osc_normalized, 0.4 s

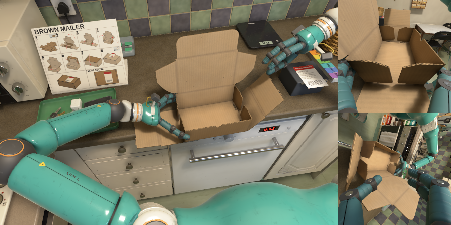R 453 -161 1168, -18 82 -55, -37 46 81, 55, tips 0 -36 146, 12 35 147, -12 35 147. L 449 103 999, 3 -94 -35, -100 -4 1, 126, tips 0 91 136, 12 -90 137, -12 -86 140. Base. Camera -15 184 1617, 62 -5 -79, -14 -99 -5

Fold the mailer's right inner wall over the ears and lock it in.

[0.021, -0.317, -0.031, 0.176, 0.268, -0.318, 0.13, 0.000, 0.000, 0.000, 0.000, 0.000, 0.000, 0.000, 0.000, 0.000, 0.000, 0.000, 0.000, 0.000, 0.000, 0.000, -0.99, 0.000, 0.000, 0.000, 0.000, 0.000, 0.000, 0.000, 0.000, 0.000, 0.000, 0.000, 0.000]
